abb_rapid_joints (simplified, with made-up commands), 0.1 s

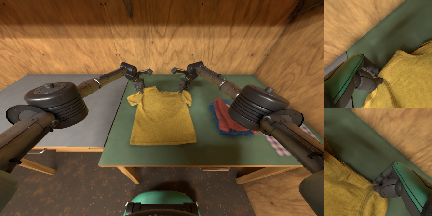R joints 81 9 -75 28 65 -51 19, 730 -133 831, -10 6 -99, 99 6 -10, 0, tips 16 42 124, 21 53 127, 3 47 125, -12 47 122, -28 49 109. L joints 85 13 -89 33 75 -49 24, 724 135 828, -10 -6 -99, -99 5 10, 0, tips 16 -41 124, 23 -51 126, 2 -50 125, -13 -47 122, -28 -49 110. Torso joints 243. Base. Head 0 40. Camera 139 0 1294, 68 0 -74, 0 -100 0
T_ROB_R: MoveAbsJ [81.4,9.1,-74.6,28.2,65.1,-51.2,18.9], v10, fine, tool0;
T_ROB_R: g_MoveTo 0.0;
T_ROB_R: Set_thumb [16.5,41.5,124.4];
T_ROB_R: Set_index [21.5,53.3,126.5];
T_ROB_R: Set_middle [2.9,47.1,124.9];
T_ROB_R: Set_ring [-12.4,46.9,122.0];
T_ROB_R: Set_little [-27.9,48.6,109.4];
T_ROB_L: MoveAbsJ [84.6,12.5,-88.8,33.4,75.4,-48.5,23.8], v10, fine, tool0;
T_ROB_L: g_MoveTo 0.0;
T_ROB_L: Set_thumb [15.6,-40.5,124.1];
T_ROB_L: Set_index [22.7,-50.9,125.9];
T_ROB_L: Set_middle [2.2,-49.6,125.5];
T_ROB_L: Set_ring [-12.6,-47.4,121.9];
T_ROB_L: Set_little [-27.6,-49.4,109.6];
Set_torso [242.6];
Set_base [0.0,0.0,0.0];
Set_head [0.0,40.2];

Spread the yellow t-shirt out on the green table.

T_ROB_R: Set_thumb [19.3,72.0,108.6];
T_ROB_R: Set_index [18.9,30.9,116.4];
T_ROB_R: Set_middle [4.8,39.2,120.4];
T_ROB_R: Set_little [-27.8,48.6,109.4];
T_ROB_L: Set_thumb [18.6,-70.5,108.4];
T_ROB_L: Set_index [18.3,-30.4,116.0];
T_ROB_L: Set_middle [4.6,-40.3,120.3];
